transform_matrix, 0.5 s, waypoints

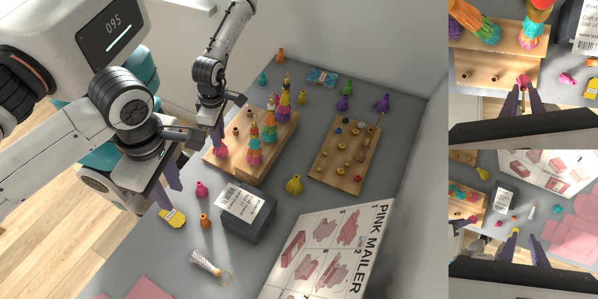R 370 -256 282, 0 0 -100, 0 -100 0, 33. L 335 38 85, 0 0 -100, 6 -100 0, 25. Base. Camera 596 -441 773, -27 53 -81, 93 35 -8
right matrix: 1.000 0.002 -0.003 0.370 0.002 -1.000 -0.002 -0.256 -0.003 0.002 -1.000 0.282; gripper: 0.033
left matrix: 0.998 0.055 0.003 0.335 0.055 -0.998 0.001 0.038 0.003 -0.001 -1.000 0.085; gripper: 0.025
base: 0.000 0.000 0.000

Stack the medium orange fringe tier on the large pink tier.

left matrix: 0.998 0.056 0.004 0.335 0.056 -0.998 0.001 0.038 0.004 0.000 -1.000 0.108; gripper: 0.033
